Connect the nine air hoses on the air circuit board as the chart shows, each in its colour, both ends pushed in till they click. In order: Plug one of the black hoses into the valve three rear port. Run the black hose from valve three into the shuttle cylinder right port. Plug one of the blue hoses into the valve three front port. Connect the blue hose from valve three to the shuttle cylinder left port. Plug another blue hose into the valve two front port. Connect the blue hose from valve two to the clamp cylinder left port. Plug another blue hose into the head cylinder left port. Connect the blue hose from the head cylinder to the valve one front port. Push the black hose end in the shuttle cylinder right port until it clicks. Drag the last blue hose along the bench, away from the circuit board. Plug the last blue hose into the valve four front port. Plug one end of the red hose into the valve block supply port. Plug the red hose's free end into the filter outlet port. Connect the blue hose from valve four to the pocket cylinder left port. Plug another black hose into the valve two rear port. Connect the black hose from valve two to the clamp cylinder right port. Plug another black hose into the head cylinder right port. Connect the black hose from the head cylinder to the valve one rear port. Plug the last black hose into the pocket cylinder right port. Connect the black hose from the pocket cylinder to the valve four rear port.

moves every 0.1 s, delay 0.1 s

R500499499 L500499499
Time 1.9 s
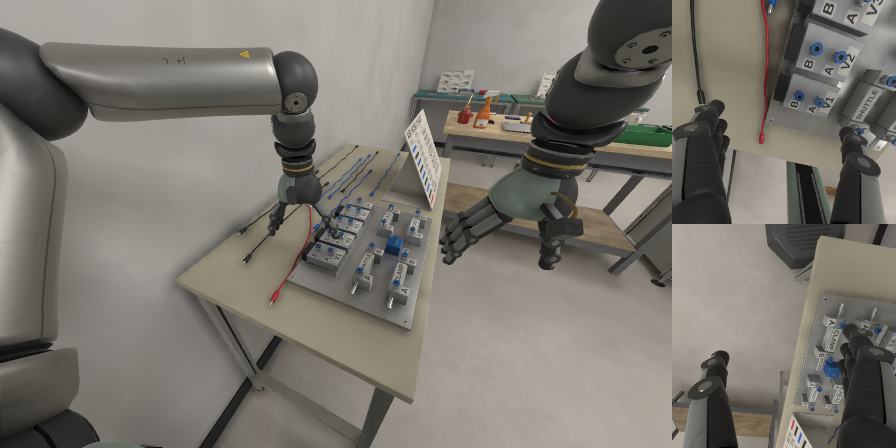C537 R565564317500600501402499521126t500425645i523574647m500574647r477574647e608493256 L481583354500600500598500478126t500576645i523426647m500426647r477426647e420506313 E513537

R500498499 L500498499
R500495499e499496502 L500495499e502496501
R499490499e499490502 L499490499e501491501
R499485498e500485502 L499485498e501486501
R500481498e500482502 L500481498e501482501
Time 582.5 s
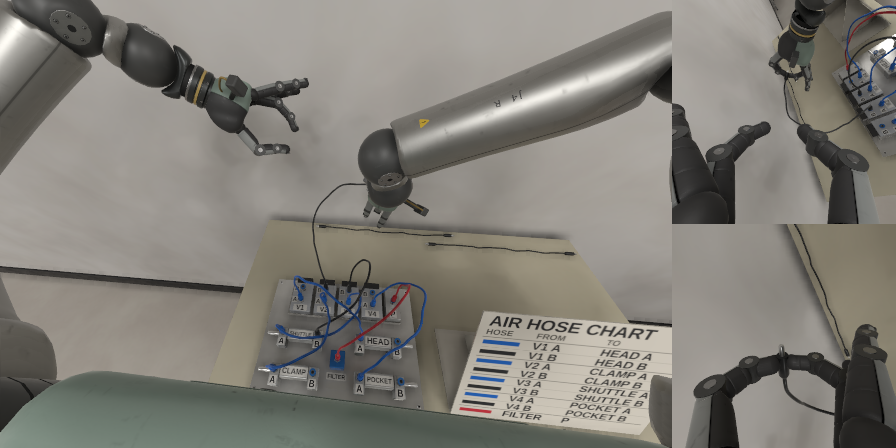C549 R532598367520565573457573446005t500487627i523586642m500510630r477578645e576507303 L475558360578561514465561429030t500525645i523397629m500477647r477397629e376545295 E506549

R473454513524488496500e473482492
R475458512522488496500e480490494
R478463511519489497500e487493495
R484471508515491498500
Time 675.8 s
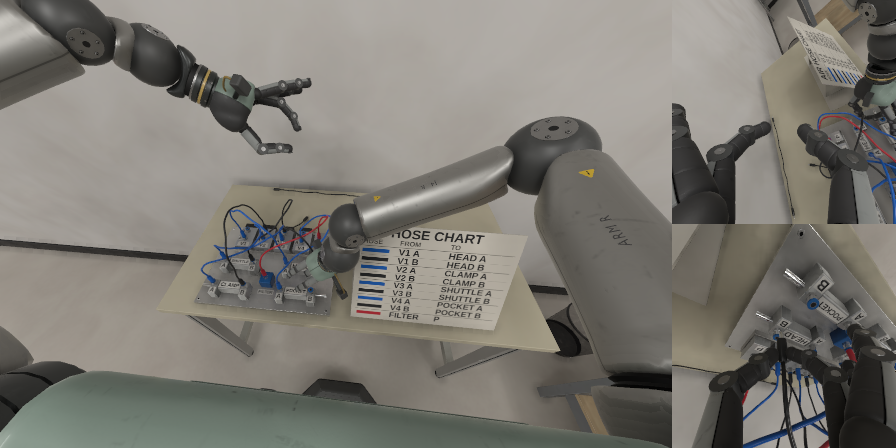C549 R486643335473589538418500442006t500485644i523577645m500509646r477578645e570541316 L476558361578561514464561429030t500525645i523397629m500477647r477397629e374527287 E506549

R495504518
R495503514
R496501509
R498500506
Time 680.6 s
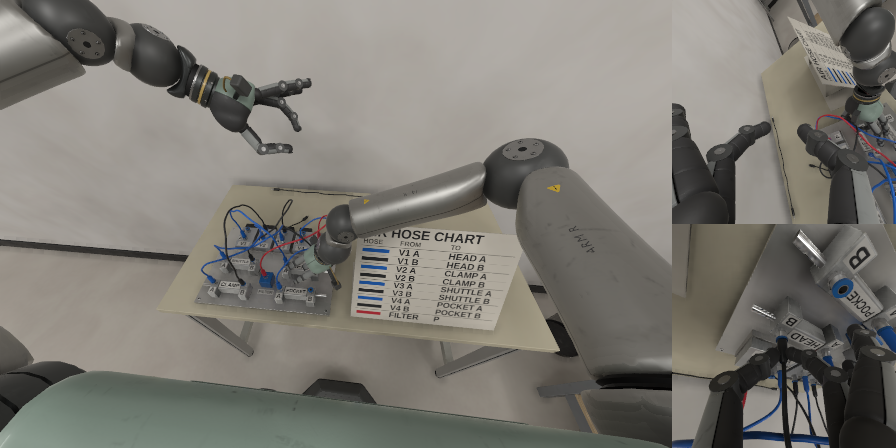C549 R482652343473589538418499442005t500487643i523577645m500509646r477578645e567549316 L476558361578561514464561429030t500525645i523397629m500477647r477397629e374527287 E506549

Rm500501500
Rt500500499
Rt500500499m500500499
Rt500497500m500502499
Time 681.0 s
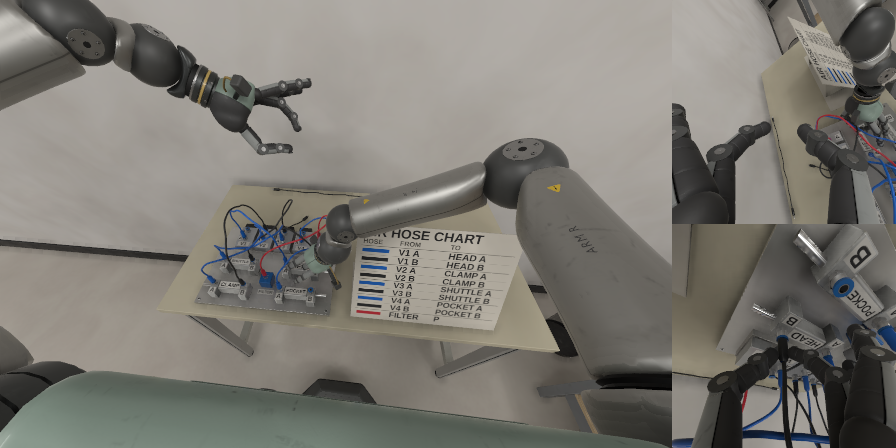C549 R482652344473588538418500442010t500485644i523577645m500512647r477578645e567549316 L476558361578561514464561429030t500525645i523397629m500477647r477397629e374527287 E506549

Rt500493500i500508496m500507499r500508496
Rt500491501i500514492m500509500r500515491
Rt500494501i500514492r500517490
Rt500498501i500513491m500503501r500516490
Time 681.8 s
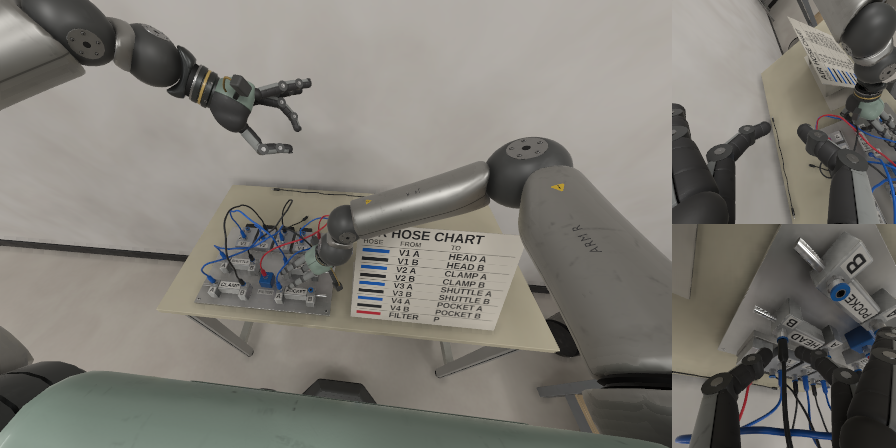C549 R484651342473588538418500442025t500478645i523600632m500520647r477600631e568548316 L476559361578561514464561429030t500525645i523397629m500477647r477397629e374527287 E506549

R508488478i500504496
R508484473i500503497r500501499
R506481467i500504496e499485499
R505478464i500504496e495482499
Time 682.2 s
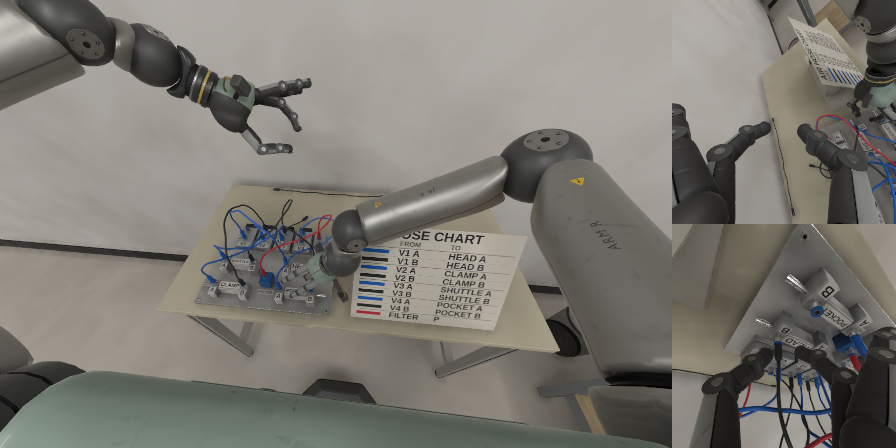C549 R487646332473588538418499442024t500478645i523600632m500520647r477602629e571545316 L476558361578561514464561429030t500525645i523397629m500477647r477397629e374527287 E506549

R504474464e494480498
R504470468e494477497
R504460477e497469494
R502450487500500499500
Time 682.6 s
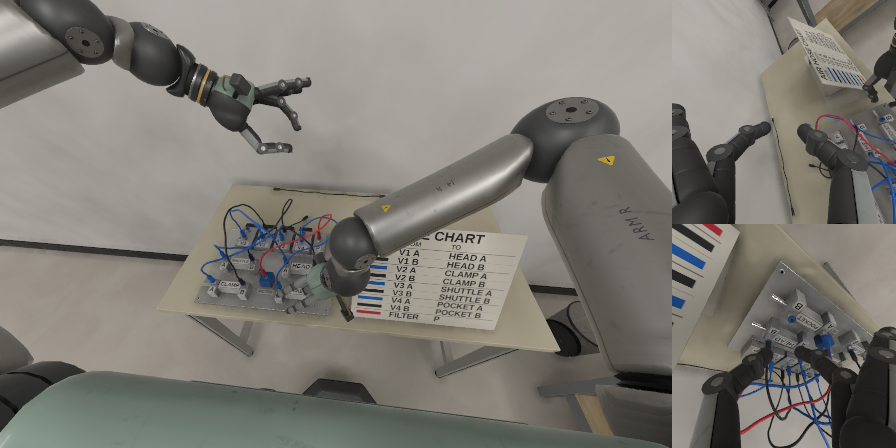C549 R488633318472588538418499442024t500478645i523600632m500520647r477602629e569536315 L476558361578561514464561429030t500525645i523397629m500477647r477397629e374527287 E506549

R501440494
R501436498
R501435500e516457479
R501439499
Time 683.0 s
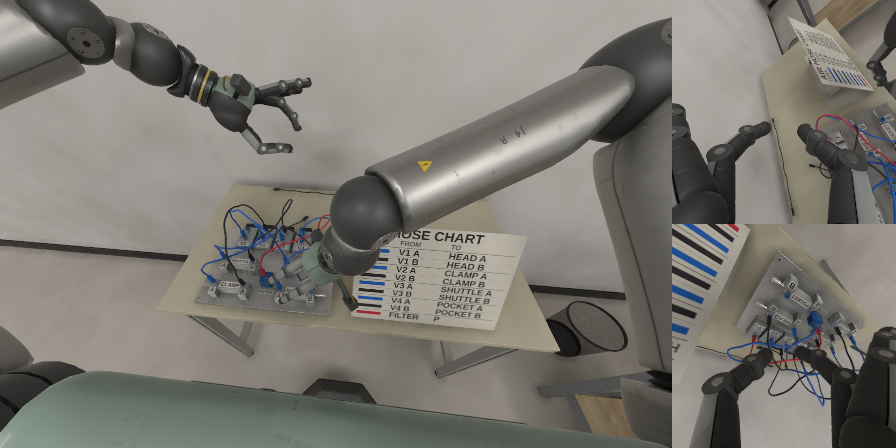C549 R489608316473588538419500442024t500478645i523600632m500520647r477602629e572518309 L476558361578561514464561429030t500525645i523397629m500477647r477397629e374527287 E506549

R500451499
R500468500
R500484500
hold
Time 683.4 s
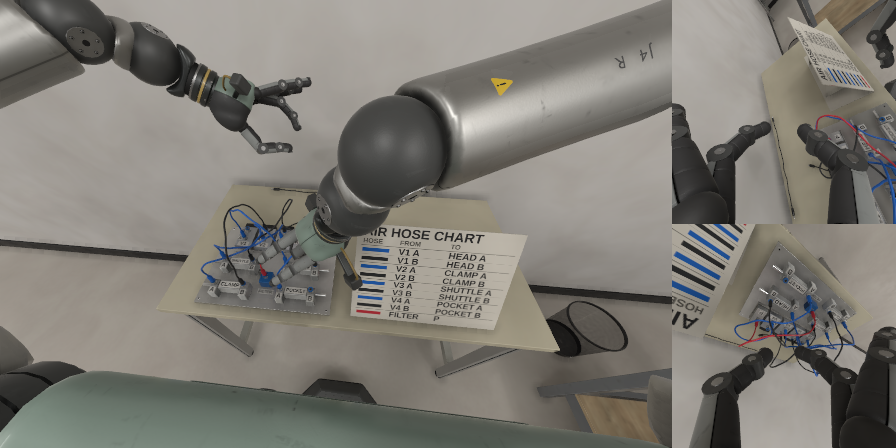C549 R488590316473588538419500442024t500478645i523600632m500520647r477602629e577506302 L476558361578561514464561429030t500525645i523397629m500477647r477397629e374527288 E506549

R501499499
hold
hold
B504505500
B511514500
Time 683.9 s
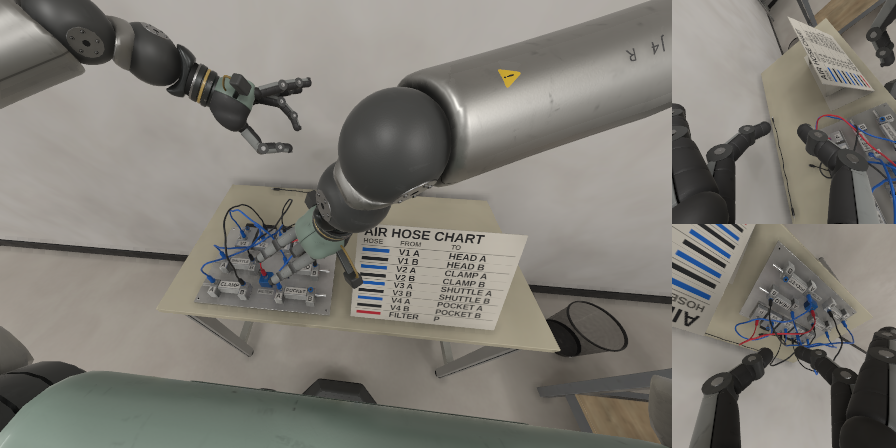C549 R489589316473589538419500442024t500478645i523600632m500520647r477602629e577505302 L476558361578561514464561429030t500525645i523397629m500477647r477397629e374527287 E506549

B519524500
B526533500
B532541500
B537546500
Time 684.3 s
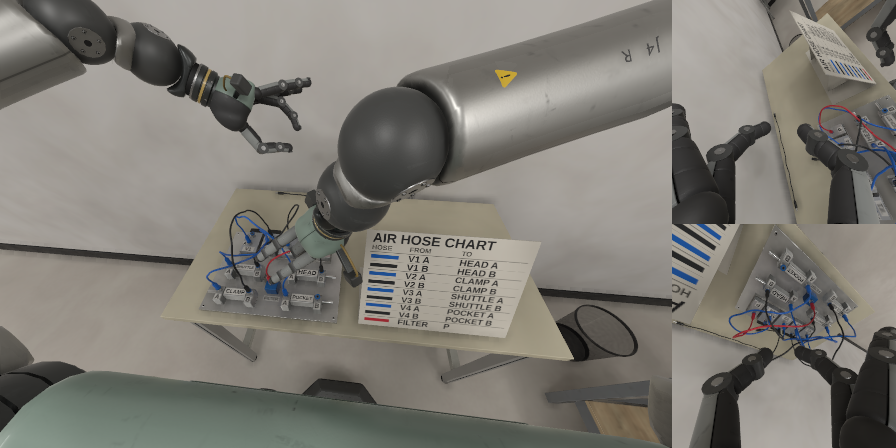C549 R488589317473588538419500442024t500478645i523600632m500520647r477602629e575506304 L476558362578562514464561429030t500525645i523397629m500477647r477397629e372527289 E506549

B540549500
B539549500
B538549499
B536546499
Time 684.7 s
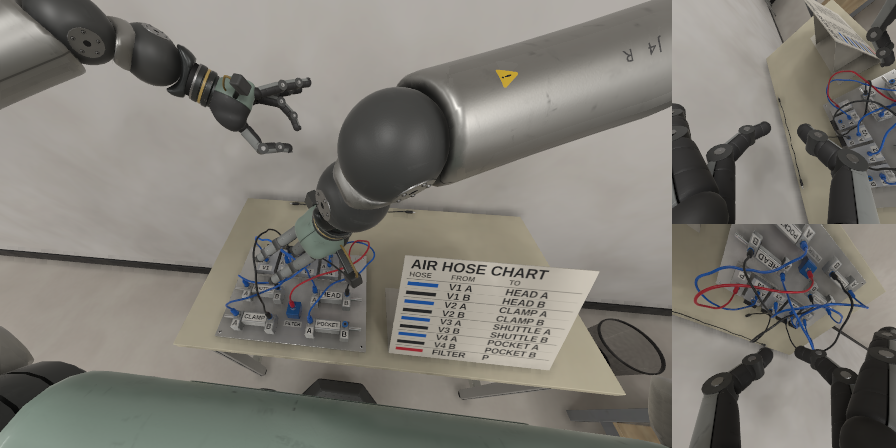C549 R488589316473589538419500442024t500478645i523600632m500520647r477602629e577505301 L476558361578561514465561429030t500525645i523397629m500477647r477397629e374527287 E506549

B533541500
B527534500
B521526500
B513516500
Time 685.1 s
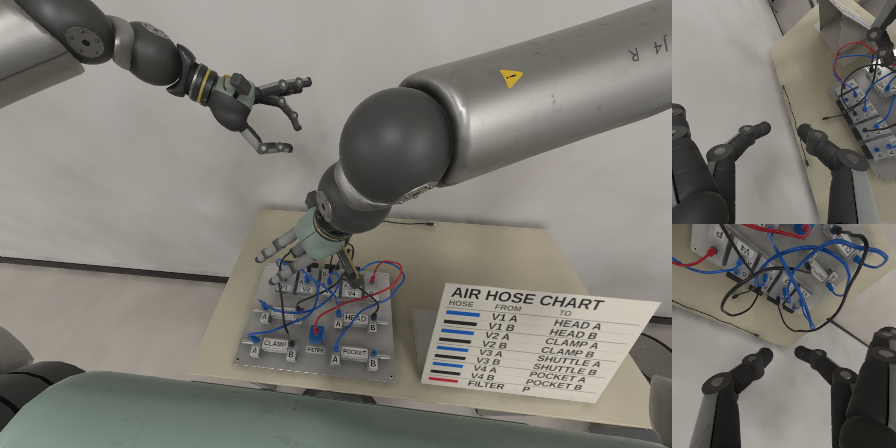C549 R489589315473589538419500442024t500478645i523600632m500520647r477602629e578505301 L477558361578561514465561429030t500525645i523397629m500477647r477397629e375526286 E506549

B506507500
hold
hold
hold
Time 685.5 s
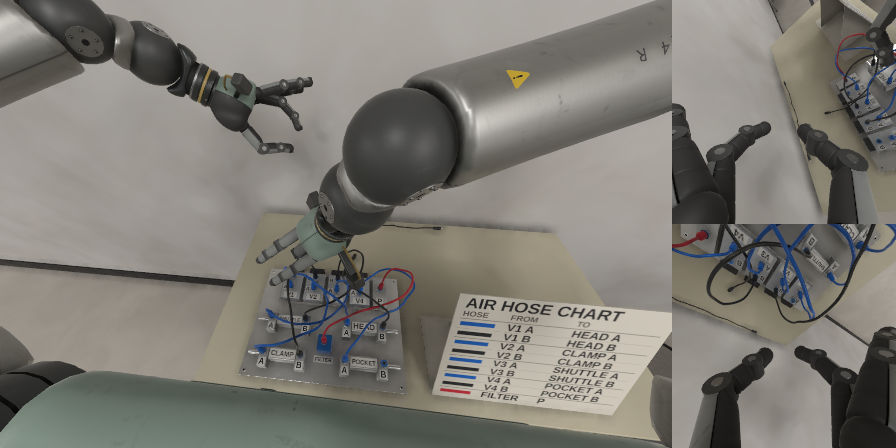C549 R489589315473589538419500442024t500478645i523600632m500520647r477602629e579505300 L477558360578561514464561429030t500525645i523397629m500477647r477397629e375526286 E506549

hold
hold
hold
hold
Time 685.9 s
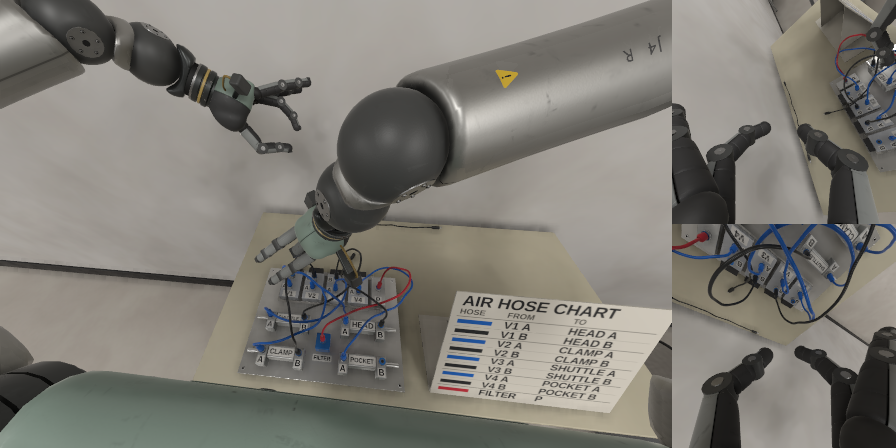C549 R488589316473589538419500442024t500478645i523600632m500520647r477602629e577505302 L476558361578561514464561429030t500525645i523397629m500477647r477397629e374527287 E506549

hold
hold
Rt500492503m500508502
Rt500478506m500525505 L500500500
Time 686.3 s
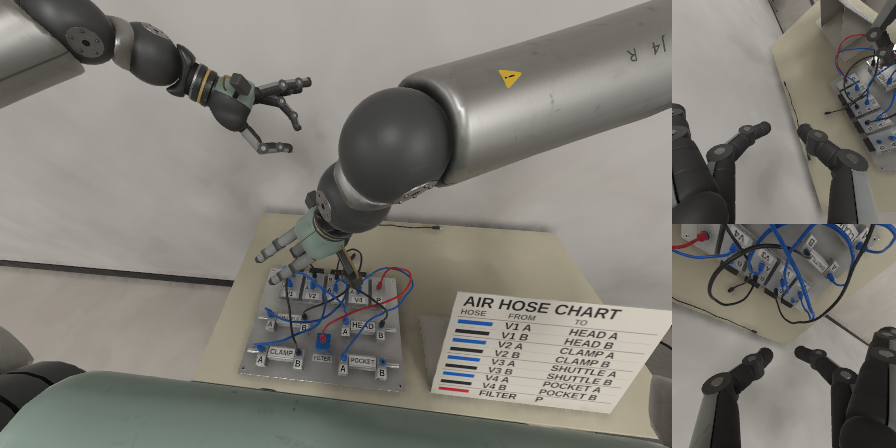C549 R489589316473589538419500442024t500478645i523600632m500520647r477602629e577505302 L476558361578561514464561429030t500525645i523397629m500477647r477397629e374527288 E506549

R500500499t500457503m500541503
Rt500456499m500543498
Rt500463495m500533495
Rt500479495
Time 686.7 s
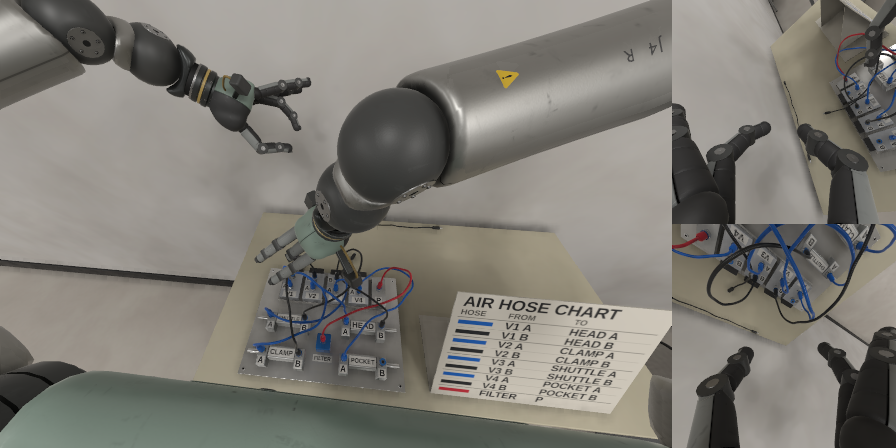C549 R488589316473589538419500442092t500446650i523600632m500555651r477602629e577505302 L476558361578561514464561429030t500525645i523397629m500477647r477397629e374527287 E506549

Rt500489497
Rt500495498
R501499500t500499499i500503497m500499500
R503499506500497498500t500504499m500495500 L501499498503502501500
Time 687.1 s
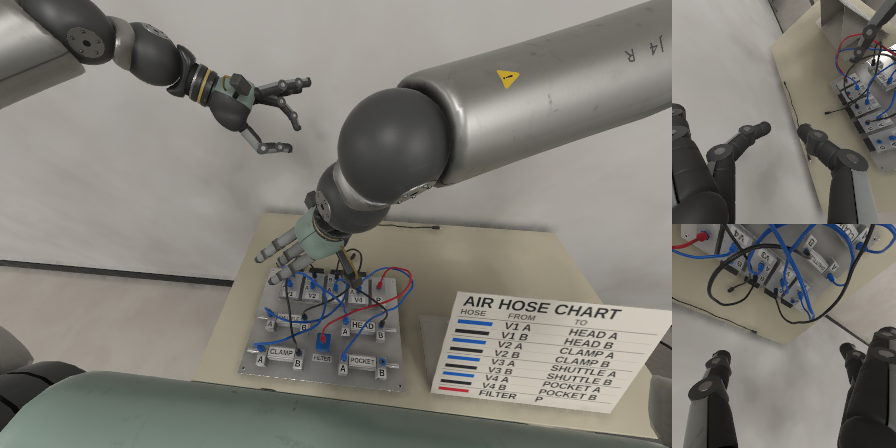C549 R488589316473589538419500442126t500426646i523600632m500573647r477602629e577505302 L476558361578561514464561429030t500525645i523397629m500477647r477397629e374527288 E506549

R506498515499493496500t500507499m500491500 L501498498507505501500
R510496528498487492500t500510499i500503497m500490499 L501497498512509502500
R513496540498482489500t500510500m500489500 L501496499516513503500
R515497546498478488500t500509500m500490500 L501495499520516504500
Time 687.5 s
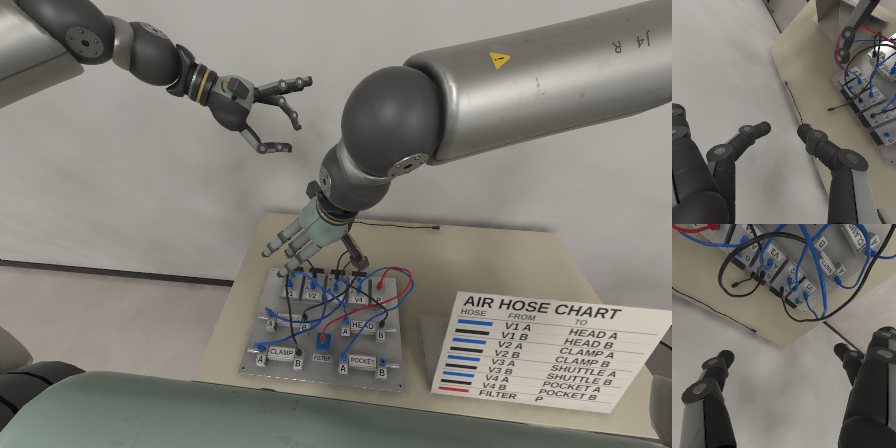C549 R491589323475591534425505434115t500432645i523599632m500565647r477602629e580507302 L476558361578561514459567439030t500525645i523397629m500477647r477397629e374526287 E506549

R516500546497476488500t500507500m500489500e495500501 L501495499522517504500
R515504542497475488500t500506500m500489500 L501495498523517504500
R514509536498475489500t500506500m500489500 L501494497523518504500
R514515527498475490500t500507500m500489496 L500494498522517504500e503491499
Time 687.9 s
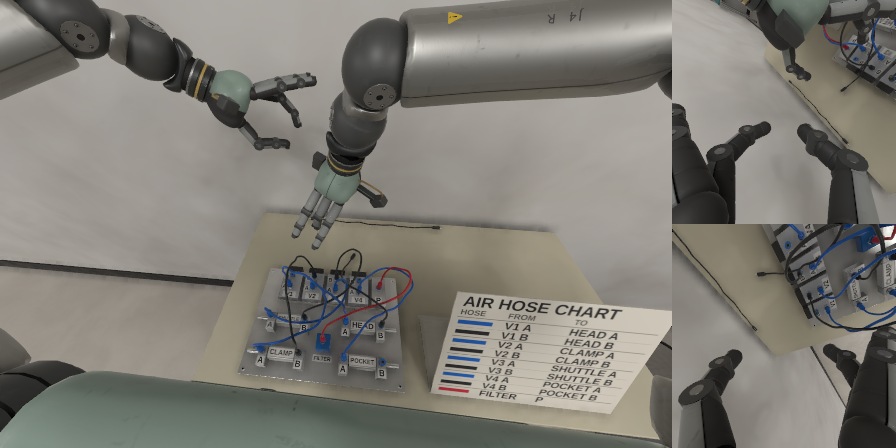C549 R497589343483596522454512412093t500441645i523599633m500552647r477602629e578507302 L476556361578561514443578475030t500525645i523397629m500477647r477397629e374525286 E506549

R514520523497475491500t500508500m500488491 L501495498522517504500
R514523521497475492500t500509500m500489487 L502495498522518504500
R513524520497475493500t500509498m500490487 L502495498522518504500
R513525520497473493500t500509495m500490492 L501494499523518504500
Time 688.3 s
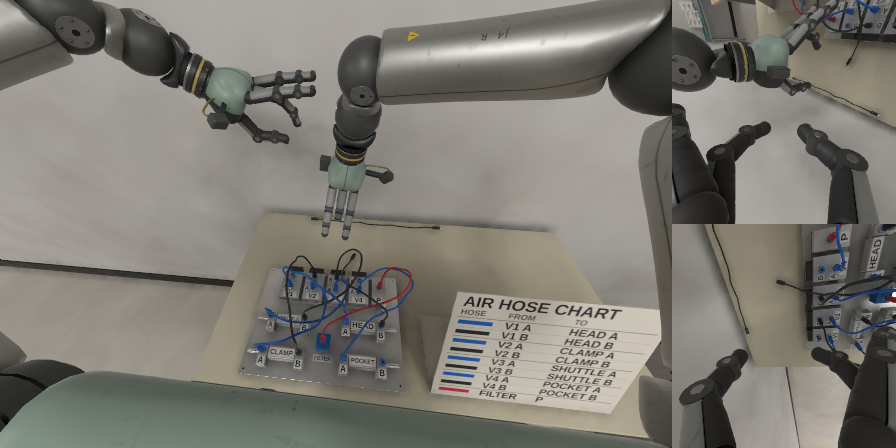C549 R502596353489598514486512402073t500448645i523599633m500539641r477602629e572510305 L476555361578561514438577511030t500525645i523397629m500477647r477397629e374522286 E506549

R513525519497473494500t500509492m500490496 L501495499523517504500
R512527517497473495500t500509489m500490499 L501495498523517504500
R513530514497473495500t500509487m500494499 L501495497522517504500
R512535509497473496500t500510490m500495499e478515507 L501495498522517504500e503492499
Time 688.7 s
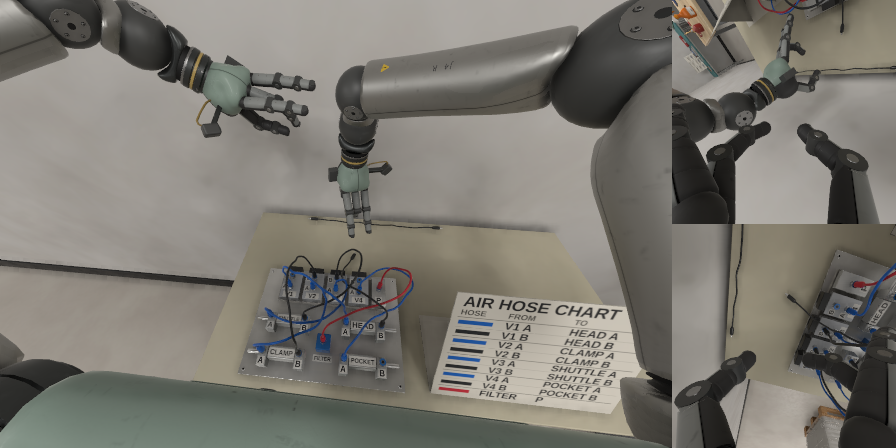C549 R508609363496600505532506405047t500460639i523599633m500525631r477602629e563515308 L476552361578561514443560557030t500525645i523397629m500477647r477397629e375521285 E506549

R512541504497473496500t500509494m500496500e481518507 L501495499523518505500
R511545498497472497500t500508498e489528510 L501494498523518505500
R510549493497473497500t500506500e497539512 L502495498522517504500
R510552491498475497500t500507501e498543512 L502495498522517504500
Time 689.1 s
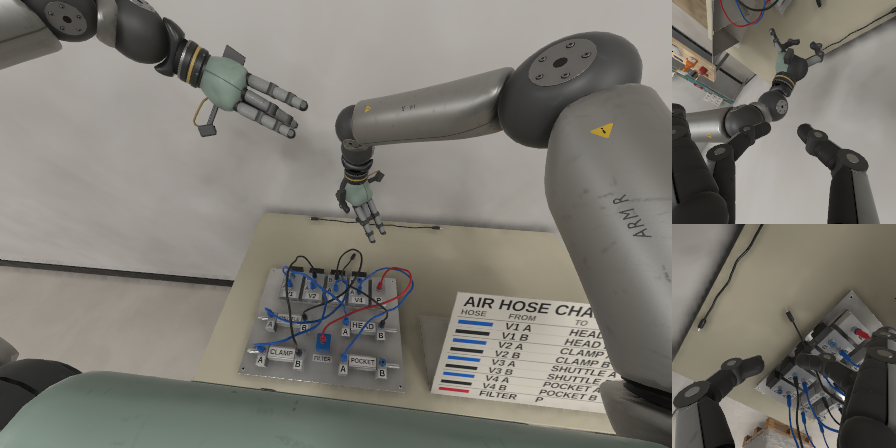C549 R512627365501600499568498426031t500471628i523599633m500520631r477602629e557523312 L476551360578562514460532586030t500525645i523397629m500477647r477397629e376517284 E506549

R508551492498478498500e497541509 L501495498522517504500
R505544493499484499500e495537506 L501495498522517504500
R503537494499490499500t500499500m500499500e495535504 L501495498523518504500
R502526497t500501499i500503498m500495498r500499501e496526503 L501494498523518504500
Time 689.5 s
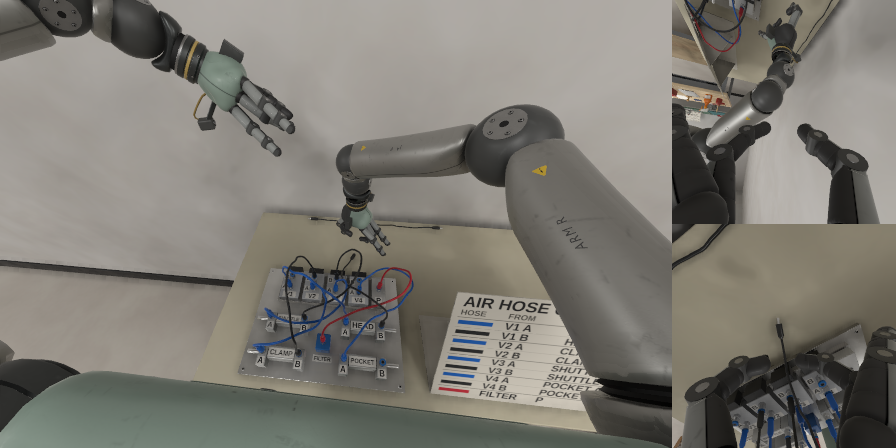C549 R515647363505600496586493450025t500477629i523599633m500519631r477602629e556540316 L476549360578561514479504598030t500525645i523397629m500477647r477397629e376515282 E506549

R501515498t500501500i500504496m500500499r500501500e498518502 L501494498522517504500
R501506499t500502499i500503497m500498499r500500501 L501495498522518504500
Rt500502500i500502498m500502501 L501495498523518504500
Rm500502501r500499501 L501495498523517504500e501502503
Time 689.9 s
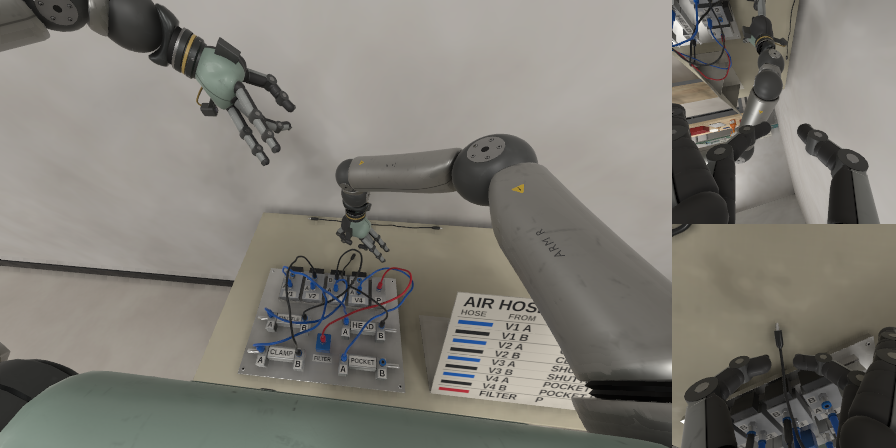C549 R516657362506600496589493455022t500477629i523601631m500517630r477603629e556548316 L476547360578561514507470595030t500525645i523397629m500477647r477397629e377513281 E506549

R501499498i500501499 L501495498523517504500e502501503
Rr500501499 L501495498522518504500
L501494498522518504500
L501495499522517504500e502500503
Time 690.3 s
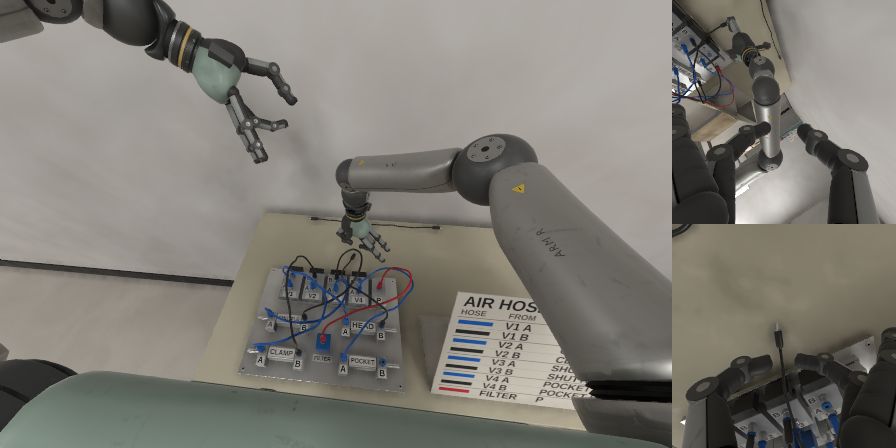C549 R516657362506600496589493455022t500479629i523602629m500519630r477602630e556547316 L476545360578561514536439571030t500525645i523397629m500477647r477397629e377512281 E506549

L501495499522517504500
L501495498523517504500
L501495498523518504500
L501495498523518504500e501500503
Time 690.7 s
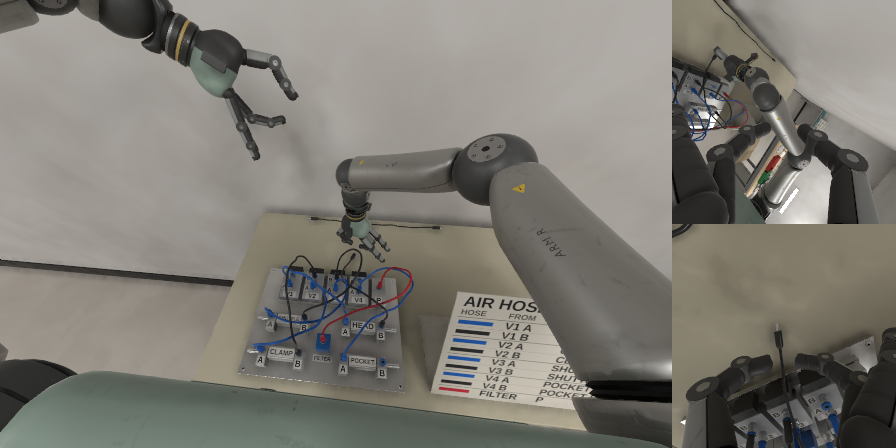C549 R516657362506600496589493455023t500479629i523602629m500519630r477601630e556547316 L476543360578561514554424536030t500525645i523397629m500477647r477397629e377511281 E506549

L501495498522517504500
L501495498522517504500
L501495498522517504500e502500503
L501495498521517504500e502501503
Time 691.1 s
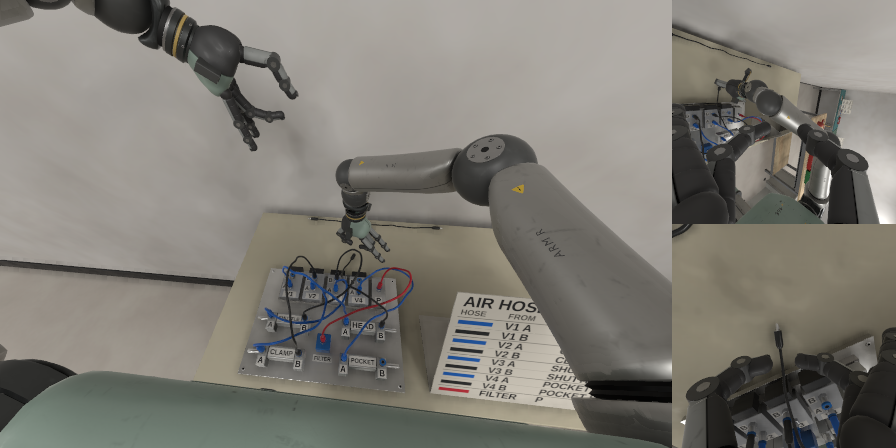C549 R516657362506600496589493455023t500479629i523602629m500519630r477601630e556548316 L475542360578561514563422494030t500525645i523397629m500477647r477397629e377510281 E506549

L501496498519515503500
L501496498514511502500
L501497498509506502500
L501498499504503501500
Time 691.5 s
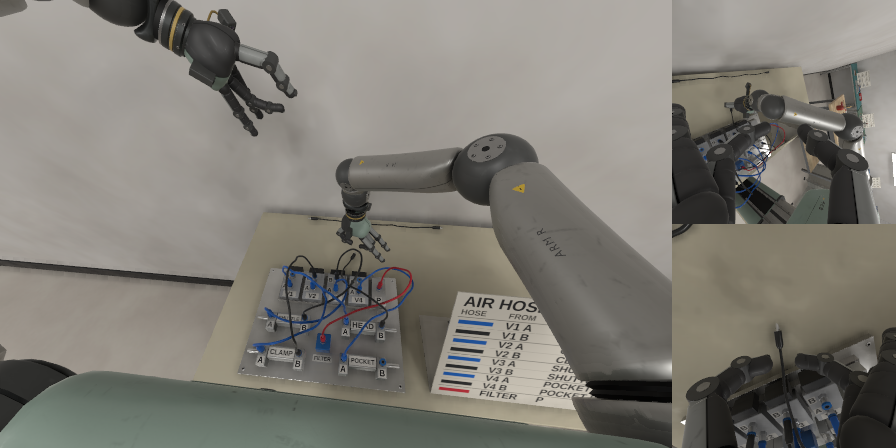C549 R516657362506600496589493455023t500479629i523602629m500519630r477601630e556547316 L475540360578561513561432460030t500525645i523397629m500477647r477397629e377510280 E506549

hold
hold
hold
R500505499498499502500
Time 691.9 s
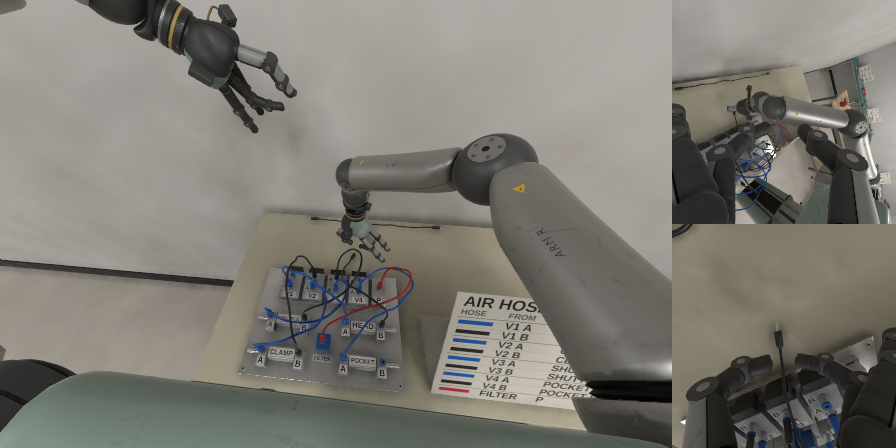C549 R516657362506600496589493455023t500479629i523602629m500519630r477601630e556547316 L475540360578561513560434456030t500525645i523397629m500477647r477397629e378510280 E506549

R500510499494499503500
R500518500490499505500
R500523501488499506500
R500524500489499506500
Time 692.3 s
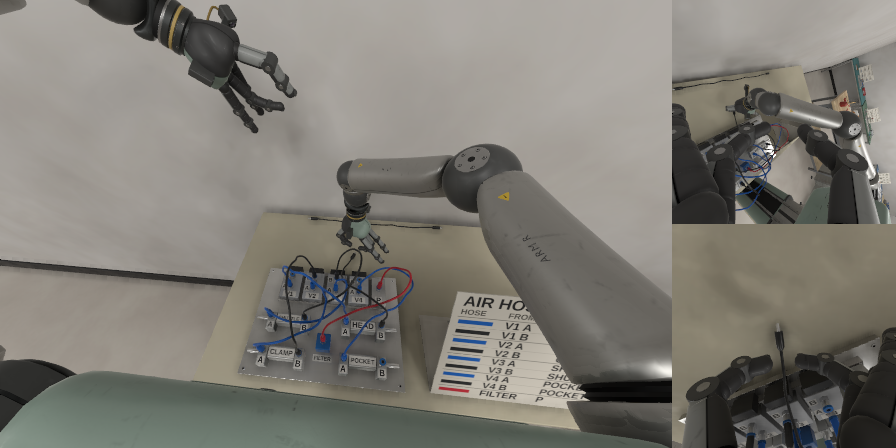C549 R515661362502599488590492456023t500479629i523603629m500519630r477601630e552553316 L475540360578561513560433456030t500525645i523397629m500477647r477397629e378510281 E506549

R499520500492499505500
R499516499496499503500e472533489
R500513498 L502499497
R502510497
